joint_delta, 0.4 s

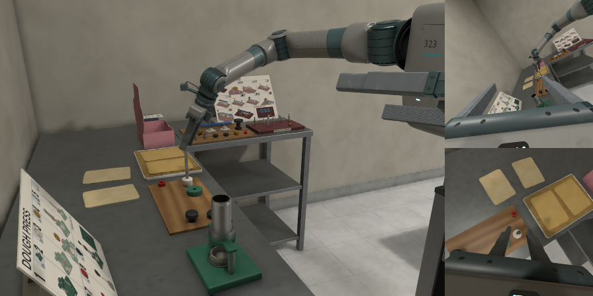R joints 80 81 -97 102 60 -63 -109, 564 -637 176, 33 -27 -90, -63 -78 0, 44. L joints 24 28 11 132 -79 77 -45, 489 151 477, 28 -96 -7, -87 -22 -44, 128. Torso joints 836. Base. Camera 885 560 583, -34 -88 -33, -93 36 -1

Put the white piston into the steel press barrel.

R477475452462471567530500 L498500501500500500498500 T501 B500500500
